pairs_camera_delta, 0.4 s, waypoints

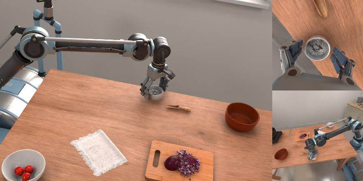R 86 4 1727, -10 77 63, -80 31 -51, 104. Camera 1101, 10 -77 -63

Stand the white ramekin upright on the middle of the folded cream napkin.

position x=+0 y=+0 z=+1 grip=-41
